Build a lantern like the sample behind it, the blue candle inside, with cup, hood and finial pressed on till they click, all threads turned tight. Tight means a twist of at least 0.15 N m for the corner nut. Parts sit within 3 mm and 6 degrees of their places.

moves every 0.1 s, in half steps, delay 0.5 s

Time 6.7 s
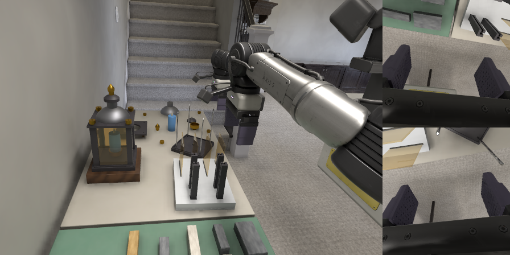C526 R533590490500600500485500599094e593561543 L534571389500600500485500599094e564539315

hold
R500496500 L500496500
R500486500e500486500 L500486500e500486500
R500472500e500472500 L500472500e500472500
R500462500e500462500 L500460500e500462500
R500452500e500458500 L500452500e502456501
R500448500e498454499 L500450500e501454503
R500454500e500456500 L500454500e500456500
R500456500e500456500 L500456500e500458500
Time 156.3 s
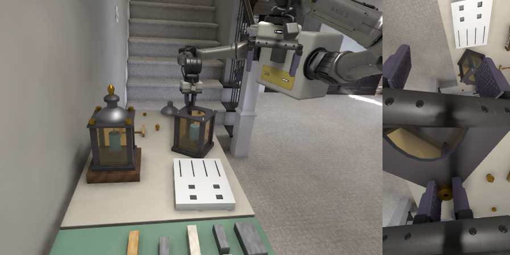C526 R504605528500600500400500494020e498564609 L551535406500600500403500525094e628517399

R499500497500618500500
R499500497499618502500e503512499
R499500497499618502500
R498500499500618500500
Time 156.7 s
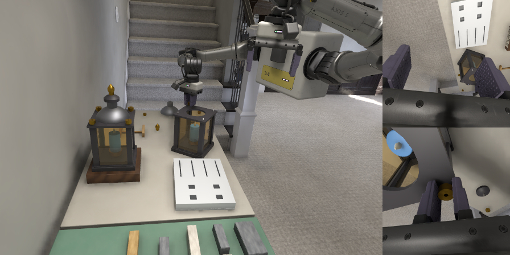C526 R504605528500600500432500573020e499566609 L551535406500600500403500525094e628517399

R498500499500618500500
R498500499500618500500
R498500499500610500510e503512497
R498500499500568500508
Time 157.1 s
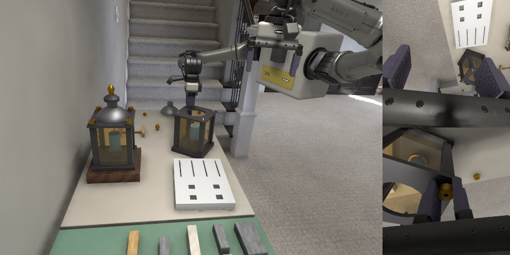C526 R504605528500600500512500599020e500570608 L551535406500600500403500525094e628517399

R498500499499524502500
hold
R500500500500492500500
R502500501501452498500
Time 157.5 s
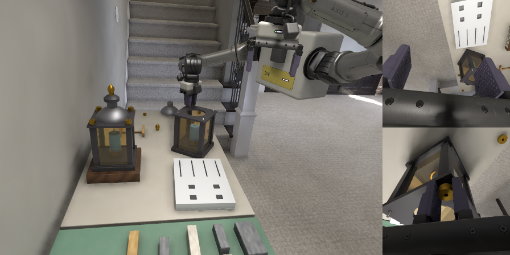C526 R504605527500600500583500556020e501573608 L552535406500600500403500525094e628517399

R500500500500408500500
R500500500500386500500
R500500500500382500500
R500500500500382500500e494478504
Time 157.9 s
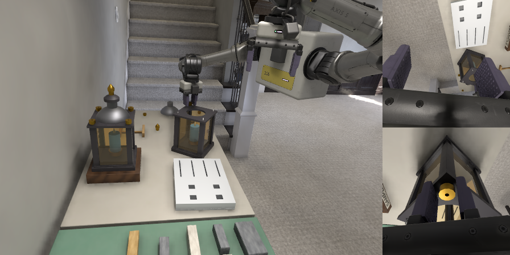C526 R504605527499600500587500549030e501574608 L551535406500600500403500525094e628517399

R500500500500382500500
R500498500500382500500
R500500500500382500500
R500500500500382500500
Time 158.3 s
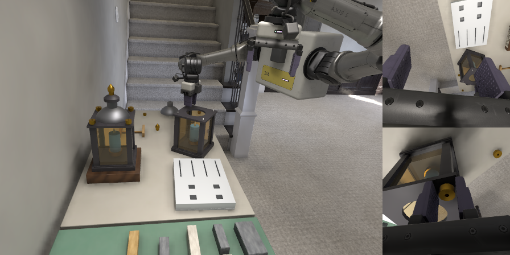C526 R504605527500600500530500596028e500571608 L551535406500600500403500525094e628517399

R500500500500384500500
R500500500502384501500e496480500
R500500500502382501500
R500498500500382500500
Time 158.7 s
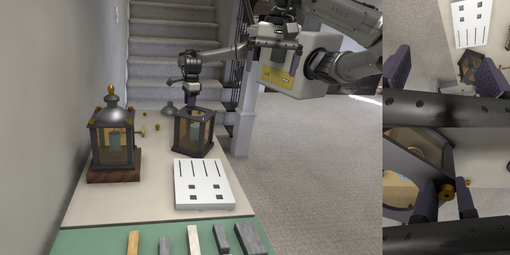C526 R504605527500600500445500584028e499567609 L551535406500600500403500525094e628517399

R500500500500382500500
R500500500500382500500
R500500500500384500500
R500500500500384500500e497486501
